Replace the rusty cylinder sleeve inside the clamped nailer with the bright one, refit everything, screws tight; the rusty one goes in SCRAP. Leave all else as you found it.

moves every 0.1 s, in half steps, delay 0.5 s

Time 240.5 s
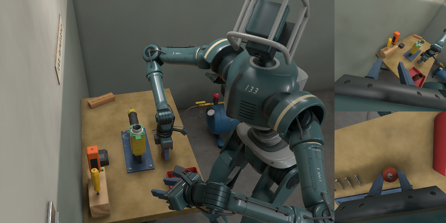C537 R493779539500600500519500402039e483690606 L490704428434549557565500576043e597703395

R473396492e503454503
R472398490e501460502
R462408487e498464491
R448424485
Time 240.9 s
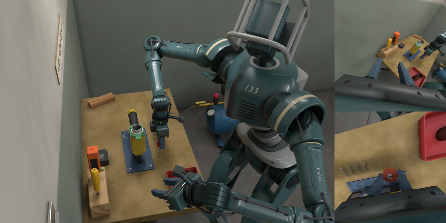C537 R488758538500600500519500402039e484681610 L490704428434549557566500576043e597703395

R435456482
R429482478
R445500482
R463504490
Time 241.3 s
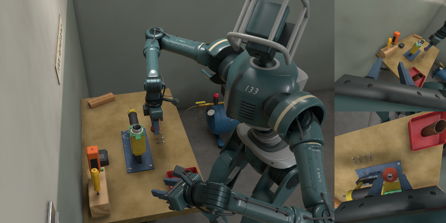C537 R482735536500600500520500402039e485671610 L490704428434549557565500576043e597703395

R482504497
R494502498
hold
hold
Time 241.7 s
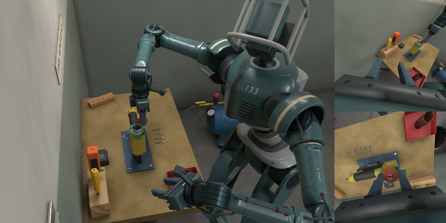C537 R468726532501600500520500402039e482669605 L490704428434549557565500576043e597703395

hold
hold
hold
R501508502
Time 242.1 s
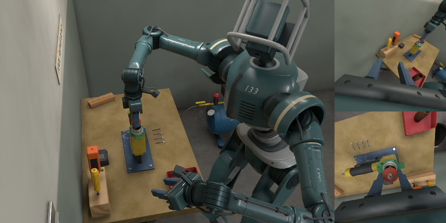C537 R465727531500600500520500402039e482669604 L490704428434549557565500576043e597703395

R501518502
R502522501
R500522500
R500522500
R500522500
R500520500
R500528500
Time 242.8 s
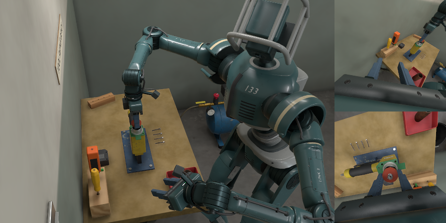C537 R465729532500600500519500402039e481671604 L490704428434549557565500576043e597703395

R500532500
R500532500
hold
hold
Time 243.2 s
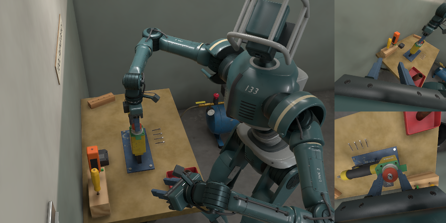C537 R465732531500600500519500402039e481672604 L491704428434549557566500576043e597703395

R502518501
hold
hold
R502514501
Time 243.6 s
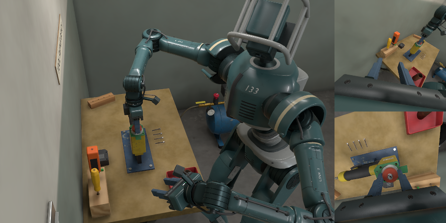C537 R465735531500600500519500402039e481673604 L491704428434549557566500576043e597703395

R502508501
R502504501
R502500501500500500517
hold
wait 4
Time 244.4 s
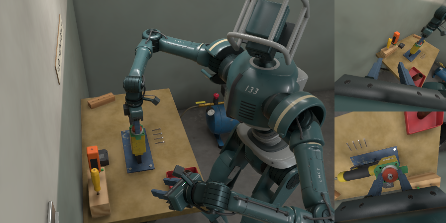C537 R465735531500600500519500402039e481673604 L490704428434549557565500576043e597703395

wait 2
R498488499
R498474501
R493464502e502480501
R483462501
R462478504
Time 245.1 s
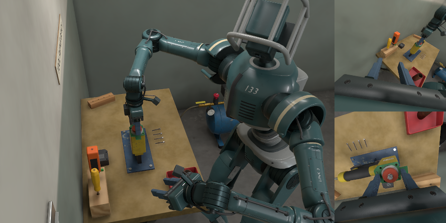C537 R465735531500600500519500402056e481673604 L490704428434549557565500576043e597703395

R442500507500500500536
R429528507
R425552508
R426568510500500500500
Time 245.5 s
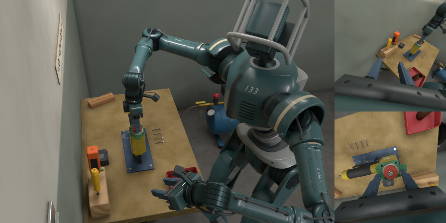C537 R464729532500600500519500402056e482670605 L490704428434549557566500576043e597703395

R428576511
R431578510
R431580510
R433580508
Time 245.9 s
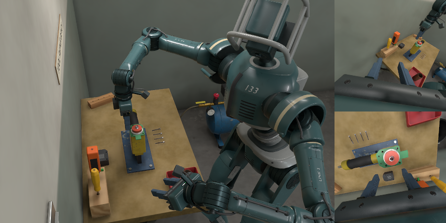C537 R451732533500600500519500402072e480672601 L490704428434549557565500576043e597703395

R438582507
R455582504
R472578503
R487558503
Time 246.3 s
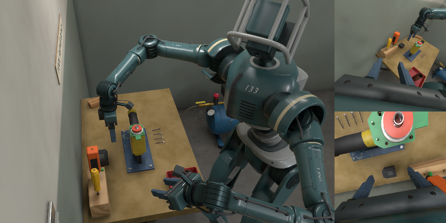C537 R435748535500600500519500402092e477680595 L490704428434549557565500576043e597703395

R496536501
R500518500
hold
R500500500
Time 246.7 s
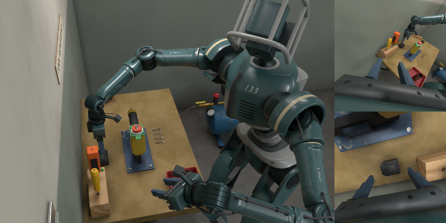C537 R424765537501600500519500402092e476689585 L490704428434549557565500576043e597703395

hold
hold
hold
hold
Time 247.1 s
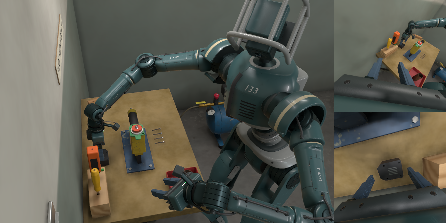C537 R423772537500600500519500402092e476691584 L490704428434549557565500576043e597703395

R500510500500500500496
R500522500
R500538500
R500546500
R501540498
R500528500
R500514500
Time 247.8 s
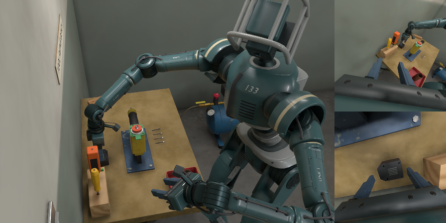C537 R423774537500600500519500402088e476693583 L490704428434549557565500576043e597703395

R500506500
R500500500
R500500500500500500460
R500498500500500500460
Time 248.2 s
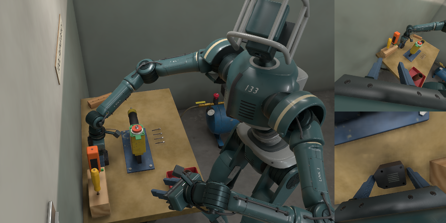C537 R423783537500600500519500402088e476697580 L490704428434549557565500576043e597703395

R500500500500500500460
R500500500500500500460
R500500500500500500490
R500500500500500500490
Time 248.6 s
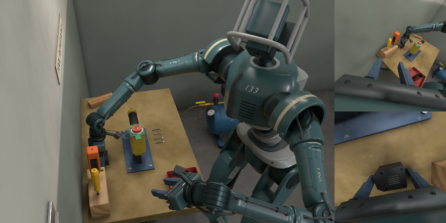C537 R423783537500600500519500402085e477698579 L490704428434549557565500576043e597703395

R500500500500500500490
hold
hold
hold
hold
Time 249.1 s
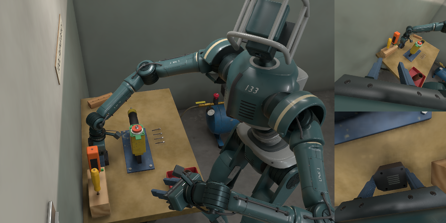C537 R423783537500600500519500402073e477698579 L490704428434549557565500576043e597703395

R500488500e497486503
R500470500
R502442501
R506420500
R515404500
R524398496
R537400496
R549404497
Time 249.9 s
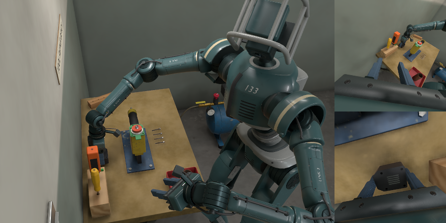C537 R423777537500600500519500402073e476693582 L490704428434549557566500576043e597703395

R555408497
R557408495
R558408493e513458529
R560412494e512462524
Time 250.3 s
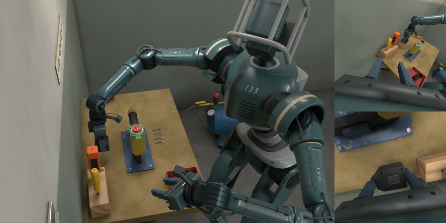C537 R428756537500600500519500402073e476682591 L490704428434549557566500576043e597703395

R570426495e512468522
R579444493
R581472492
R575496492
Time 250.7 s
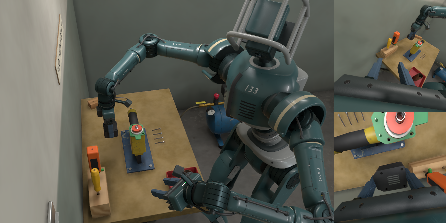C537 R440736536499600500519500402073e479673600 L490704428434549557566500576043e597703395

R552514494
R528518497
R511512499
hold
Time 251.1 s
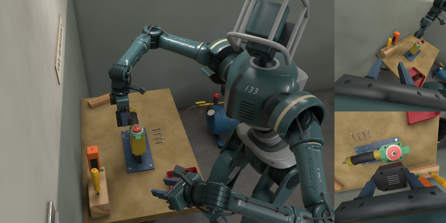C537 R457724534499600500519500402073e482668605 L490704428434549557566500576043e597703395

hold
hold
hold
hold
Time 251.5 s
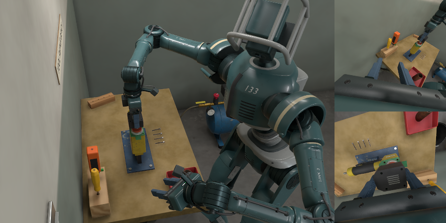C537 R464727533500600500519500402073e483669606 L490704428434549557566500576043e597703395

hold
R502508501
R502516501
R502524501
R500528500
R500524500
R500518500
R502510501
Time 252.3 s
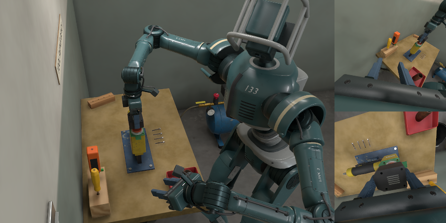C537 R464728533500600500519500402073e482670606 L490704428434549557565500576043e597703395

hold
hold
hold
hold
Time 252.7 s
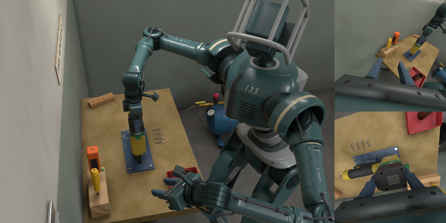C537 R464733533500600500519500402073e482672606 L490704428434549557565500576043e597703395

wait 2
R500502500
R500508500
R500510500
R500508500
R500504500
hold
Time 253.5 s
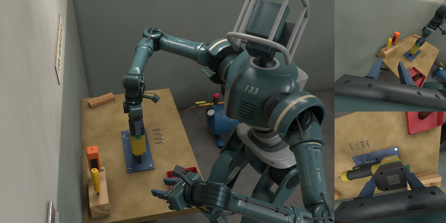C537 R465734533500600500519500402073e482672606 L490704428434549557565500576043e597703395

hold
hold
hold
R500502500500500500515
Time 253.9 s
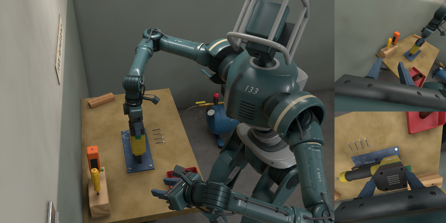C537 R465736533500600500519500402073e482673606 L490704428434549557565500576043e597703395

hold
hold
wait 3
R500488500
R500474500
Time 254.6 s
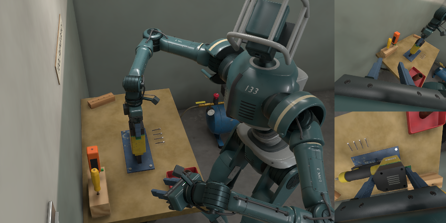C537 R464736533500600500519500402088e482673606 L490704428434549557565500576043e597703395

R502458501
R502450507
R508462523
R515484542e523492538
R525500565
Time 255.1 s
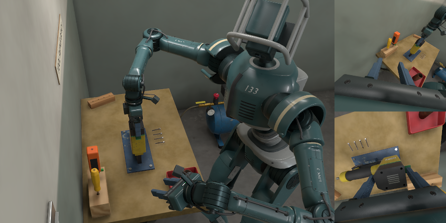C537 R465734533500600500519500402088e482672606 L490704428434549557565500576043e597703395

R534512580500500500460
R534530584500500500460
R532548580500500500460
R530564571501500498460
